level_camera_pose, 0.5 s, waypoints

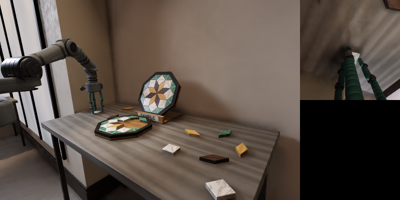R -397 293 1142, 0 100 1, 53 0 -85, 58. Base. Camera 317, -1 21 98, 100 6 0
R401573536500600501553500415058 B500500500

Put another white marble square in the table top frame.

R408566529500600501559501419055
